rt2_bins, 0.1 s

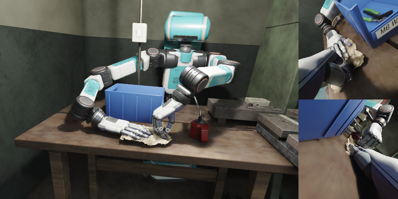R 604 -319 668, 8 38 -92, 19 90 39, 26, tips 54 105 74, 27 140 92, 4 150 96, -18 142 93, -39 120 81. L 635 -186 734, 5 13 -99, 12 98 14, 0, tips 14 -46 122, 22 -56 121, 4 -55 122, -13 -52 119, -28 -54 107. Camera 1205 -301 1036, -95 9 -29, 7 100 5

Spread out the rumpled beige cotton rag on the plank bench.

0 128 128 128 128 128 128 226 128 128 128 128 128 128 128 128 128 128 128 128 128 128 128 128 127 131 129 127 129 254 128 128 128 128 128 128 128 128 128 128 128 128 128 128 128
